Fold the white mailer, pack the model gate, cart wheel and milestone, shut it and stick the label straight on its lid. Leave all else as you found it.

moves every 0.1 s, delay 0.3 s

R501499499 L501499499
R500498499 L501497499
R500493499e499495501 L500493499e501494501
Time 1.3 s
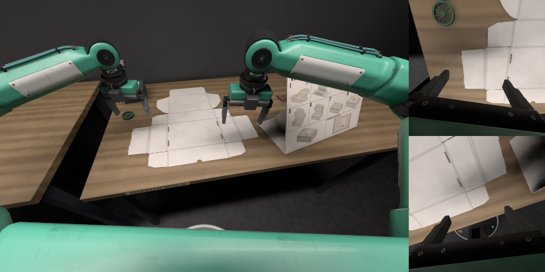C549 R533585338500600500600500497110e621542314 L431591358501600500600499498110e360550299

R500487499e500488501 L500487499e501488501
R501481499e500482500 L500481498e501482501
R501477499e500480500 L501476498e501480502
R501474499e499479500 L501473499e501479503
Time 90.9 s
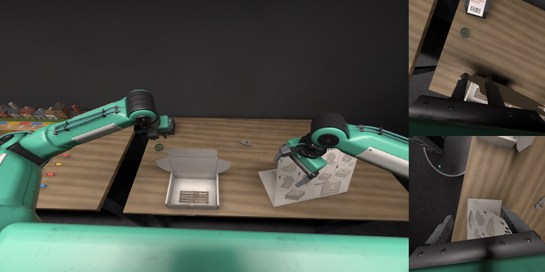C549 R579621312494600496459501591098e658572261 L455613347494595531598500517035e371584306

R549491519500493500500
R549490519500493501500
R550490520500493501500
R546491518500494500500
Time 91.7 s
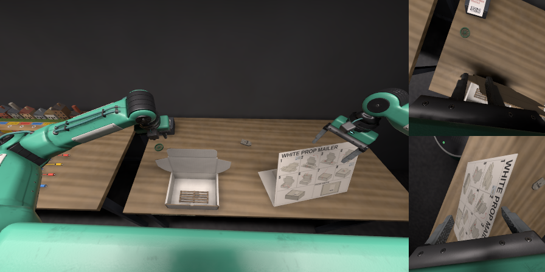C549 R622613330491599494441500581098e662563248 L455613347494595531598500517035e371584306

hold
hold
R498499499
R497499499
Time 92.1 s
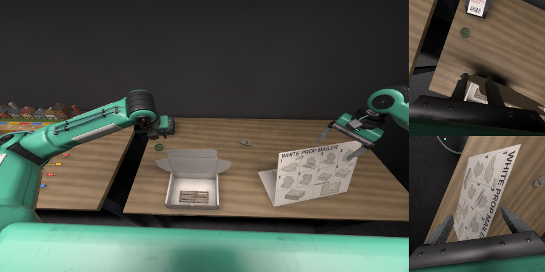C549 R625613331492599493440500580098e662563248 L455613347494595531598500517035e371584306

hold
hold
hold
B501499503
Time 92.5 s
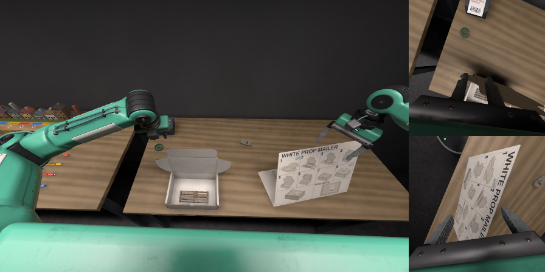C549 R624613331492599494440501580098e662563248 L455613347494595531598500517035e371584306

B503495513
B506490528
B508486542
R500500500 B511482553
B514478562
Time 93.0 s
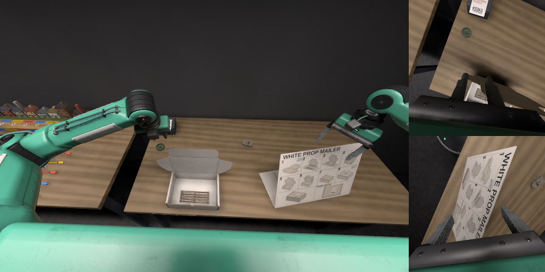C549 R624613331492600494440500580098e662563249 L455613347494595531598500517035e371585306

B516476569
B516475574
B516475574
B516476571
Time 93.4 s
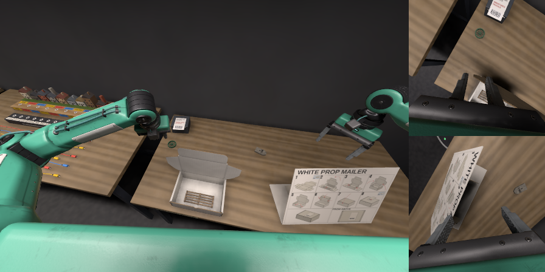C549 R624613331492599494440500580098e662563249 L455613347494595531598500517035e371585306

B514478565
B512481556
B510485545
B507489532
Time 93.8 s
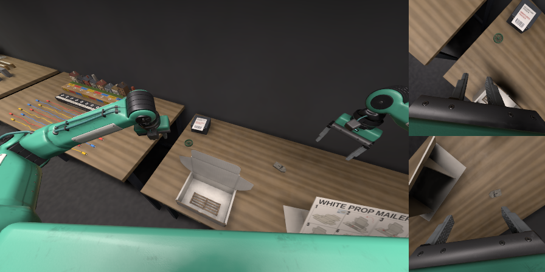C549 R624613331492599493440501580098e661563243 L455613347494595531598500517035e371584308

B503495517
hold
hold
hold
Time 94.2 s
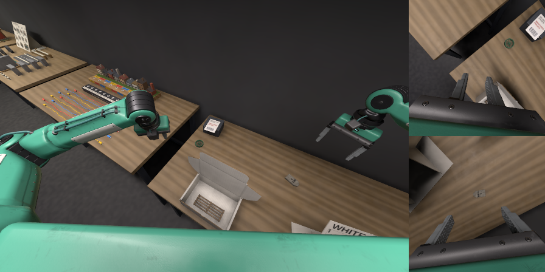C549 R624613331492599493440501580098e662563246 L454613347494595531598500517035e371584305

hold
hold
R500523499 L509514512499503500540
R500545498 L518528523497505500540
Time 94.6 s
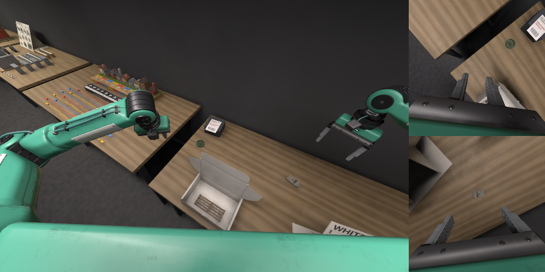C549 R624613331492600494440500580098e662563248 L455613347494595531598500517035e371584306

R500555499 L522535529496506500539
R500556500 L523535530497507500500
R500555499 L522534529497507500500
R500554498 L522534528497506500500
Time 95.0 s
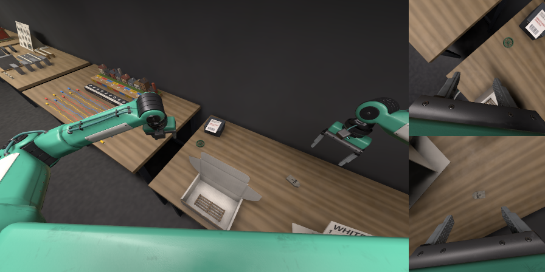C549 R625626331492599493440501580098e662565248 L460621354496596528599501513076e375587308

R500554498 L522534529497506499500
R500554499 L522534529497507499500e528509513
R500554499 L522534529497507500500
R500551499 L522534529497506500500
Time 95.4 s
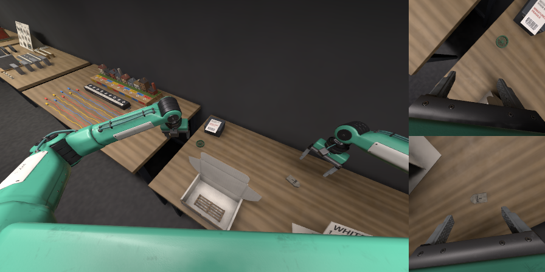C549 R625650331492599493440501580098e661570250 L470636366498597523600502503085e385594314

R499532499e495513509 L523535529497507500500
R499509499 L522534529497507499500
L522533529497506499500
L522534529497506500500
